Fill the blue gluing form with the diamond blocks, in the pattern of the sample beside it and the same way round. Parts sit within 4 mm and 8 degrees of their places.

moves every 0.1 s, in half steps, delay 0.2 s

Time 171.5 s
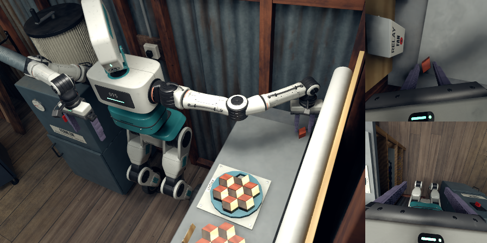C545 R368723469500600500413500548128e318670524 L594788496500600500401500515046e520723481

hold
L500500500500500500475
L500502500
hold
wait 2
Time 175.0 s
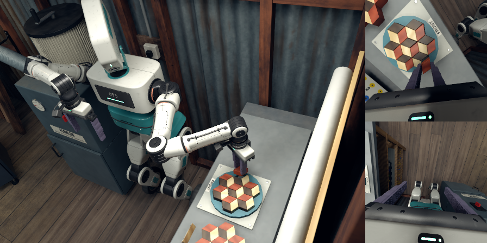C545 R368723469500600500413500548128e318670524 L516777444500600500449500586030e442722438

hold
L500510500
L498520498
L497526494
L497526492
L499522494
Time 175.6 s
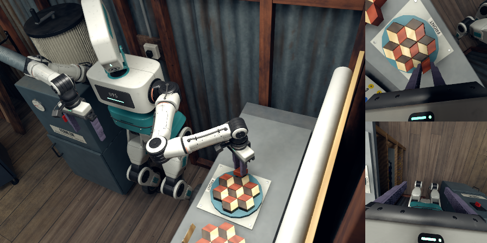C545 R368723469500600500413500549128e318670524 L516780444500600500449500586030e442723438

L500518498
L500512500
L500506500500500500510
L500502500500500500506
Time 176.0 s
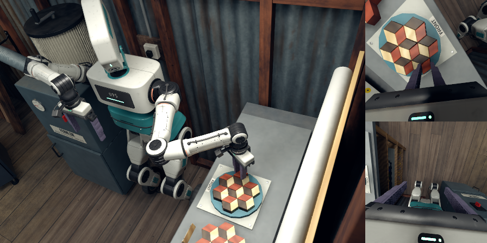C545 R368723469500600500413500549128e318670524 L515785443500600500448500586030e441725438

hold
hold
hold
hold
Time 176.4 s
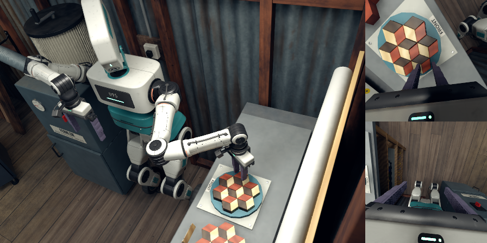C545 R368723469500600500413500549128e318670524 L515785443500600500448500586040e441726438

hold
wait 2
L500482500
L500462502500500500534
L500438504e502464500
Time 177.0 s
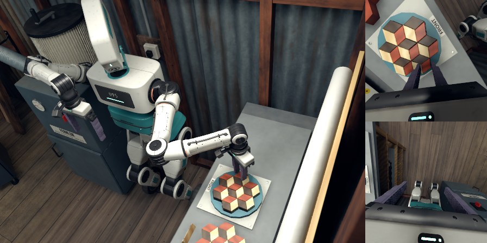C545 R368723469500600500413500549128e318670524 L515785443500600500448500586036e441726438

L503420510e506430503
L507416525e513420506
L513424543e515422510
L520448562e525440509
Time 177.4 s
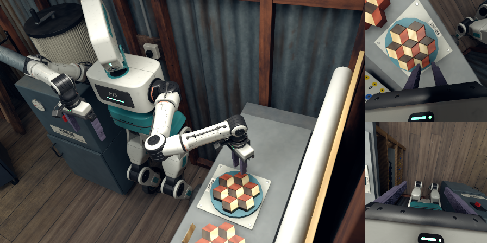C545 R368723469500600500413500549128e318670524 L516770444500600500449500586038e442712438

L524476578e537466505
L524492578
L520498566
L511500537
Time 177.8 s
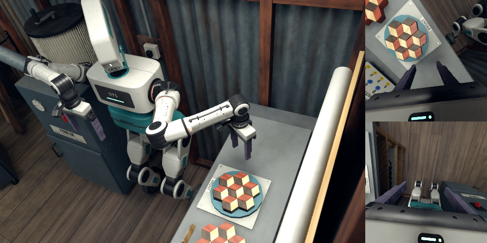C545 R368723469500600500413500548128e318669524 L520761457500600500448500586070e447703440

L503500512
hold
hold
hold
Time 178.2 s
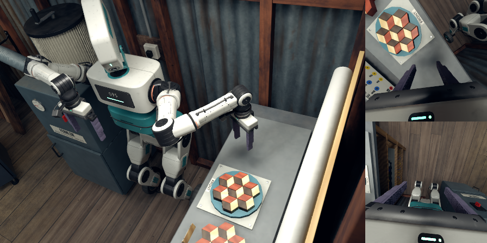C545 R368723469500600500413500549128e318669524 L522760466500600500449500586070e453702440

hold
hold
hold
hold
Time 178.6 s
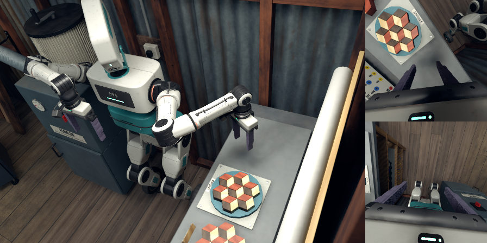C545 R368723469500600500413500549128e318669524 L522760466500600500448500586070e452702440

hold
hold
hold
hold
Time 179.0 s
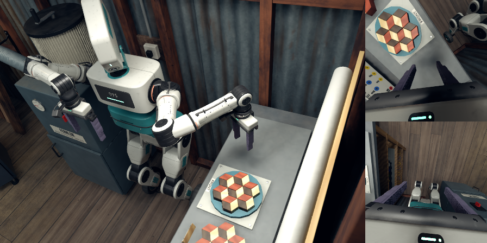C545 R368723469500600500413500549128e318669524 L522760465500600500448500586070e452702440

done
